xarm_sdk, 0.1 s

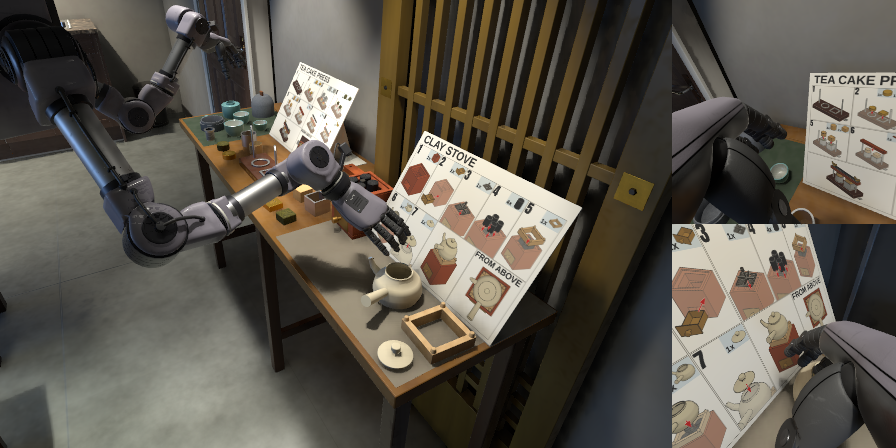R 504 -580 119, 51 11 -85, 12 -99 -5, 96, tips 15 -24 118, 27 113 120, 5 114 121, -17 114 118, -41 109 99. L 645 210 295, 30 -24 -92, -82 -56 -12, 96, tips 15 12 123, 26 -105 124, 5 -106 125, -16 -106 122, -40 -102 103. Base. Camera -120 -1111 646, 57 62 -54, 73 -68 0
right.set_servo_cartesian([503.8, -580.3, 118.7, -176.5, -31.3, 5.0])
right.set_gripper_position(850)
right.move_thumb(15.3, -23.6, 117.6)
right.move_index(26.8, 113.0, 120.3)
right.move_middle(5.0, 113.9, 121.2)
right.move_ring(-16.9, 113.8, 117.7)
right.move_little(-41.2, 108.6, 98.6)
left.set_servo_cartesian([644.9, 209.5, 294.6, -172.6, -21.6, -58.3])
left.set_gripper_position(850)
left.move_thumb(15.0, 12.0, 123.1)
left.move_index(25.9, -105.4, 124.4)
left.move_middle(5.0, -106.2, 125.3)
left.move_ring(-16.1, -106.4, 121.7)
left.move_little(-39.7, -102.0, 103.2)
base.move(0.0, 0.0, 0.0)

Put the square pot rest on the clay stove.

right.set_servo_cartesian([476.6, -629.2, 109.2, -178.1, -27.8, 0.3])
right.move_thumb(15.3, -19.6, 118.6)
right.move_index(27.1, 112.4, 120.6)
right.move_middle(5.0, 113.6, 121.0)
right.move_ring(-17.3, 113.5, 117.8)
right.move_little(-41.1, 108.5, 98.7)
left.set_servo_cartesian([645.0, 209.4, 294.6, -172.6, -21.6, -58.3])
base.move(0.1, 0.1, 0.0)
